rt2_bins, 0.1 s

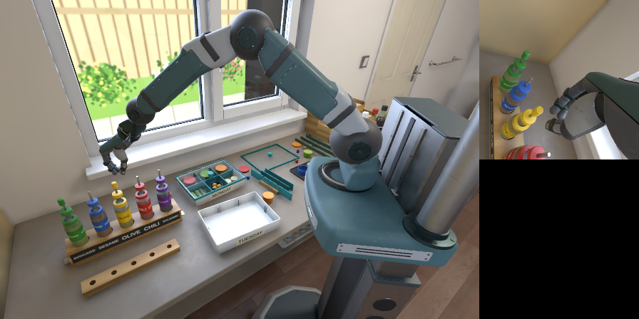R 735 -47 1067, 0 0 -100, 100 -9 0, 10, tips 15 35 124, 21 60 126, 4 60 125. Base. Camera 281 555 1518, 9 -84 -53, -99 -11 2

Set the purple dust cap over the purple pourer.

0 112 112 128 128 128 123 176 128 128 128 128 128 128 128 128 128 128 128 128
